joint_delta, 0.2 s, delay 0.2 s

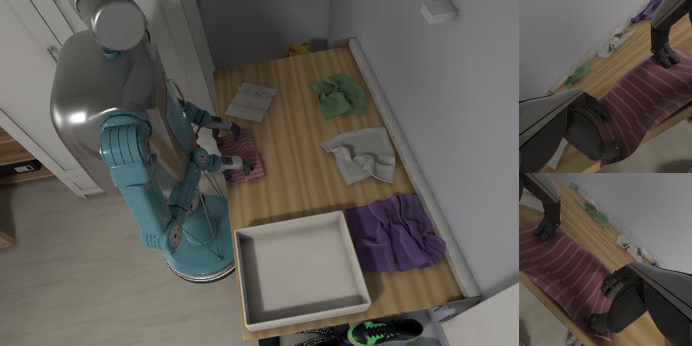R joints -2 23 -64 115 -31 -71 69, 260 -49 797, 6 6 -100, 100 7 6, 43, tips 15 16 124, 21 76 125, 4 73 126. L joints -21 24 -43 121 -34 -62 62, 249 122 796, 6 -5 -100, -100 -7 -6, 45, tips 15 -17 123, 21 -76 125, 4 -77 125. Torso joints 391. Base. Camera 328 -798 1915, 1 55 -84, 98 -18 -11

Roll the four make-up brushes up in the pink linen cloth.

R493502497500490502505517t500489500i501510500m500506500 L491499499498487505508502t500501501i500499500m500500501 B500500500
